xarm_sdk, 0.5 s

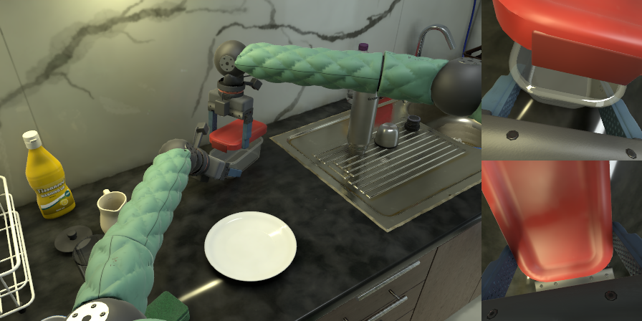R 1001 125 105, -5 12 -99, -92 -40 0, 97. L 992 148 20, 31 -73 -61, -92 -39 0, 76. Camera 205 543 670, 71 -40 -58, -51 -86 -3
right.set_servo_cartesian([1001.2, 125.3, 105.1, -180.0, 7.8, -66.7])
right.set_gripper_position(749)
left.set_servo_cartesian([991.8, 147.6, 20.2, 179.8, -52.1, -66.7])
left.set_gripper_position(587)

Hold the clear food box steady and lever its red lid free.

right.set_servo_cartesian([1002.6, 123.8, 109.7, -180.0, 7.7, -66.7])
right.set_gripper_position(672)
left.set_servo_cartesian([992.0, 147.7, 20.9, 180.1, -52.0, -67.0])
left.set_gripper_position(513)
